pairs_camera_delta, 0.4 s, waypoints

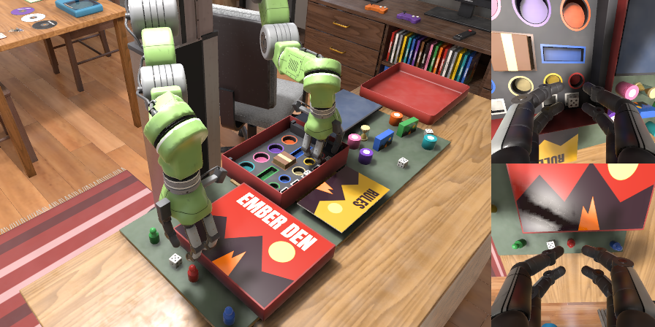R -104 149 796, 0 78 63, 70 45 -56, 26, tips 18 -21 146, 18 21 147, -18 21 147, -18 -21 147. L 206 -32 1124, 15 63 76, 69 -62 37, 28, tips 18 22 147, 18 -22 147, -18 -22 147, -18 23 147. Base. Camera 1546, 0 -78 -63

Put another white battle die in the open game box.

R: position x=+0 y=+0 z=+0 grip=+1 thumb thumb_x=+0 thumb_y=+0 thumb_z=+0 index index_x=+0 index_y=+0 index_z=+0 middle middle_x=+0 middle_y=+0 middle_z=+0 ring ring_x=+0 ring_y=+0 ring_z=+0 | L: position x=+5 y=-20 z=-16 rotation rx=+0.2 ry=+0.0 rz=+0.1 grip=+1 thumb thumb_x=+0 thumb_y=+0 thumb_z=+0 index index_x=+0 index_y=+0 index_z=+0 middle middle_x=+0 middle_y=+0 middle_z=+0 ring ring_x=+0 ring_y=-1 ring_z=+0 | base forward=+0 left=+0 turn_left=+0.0
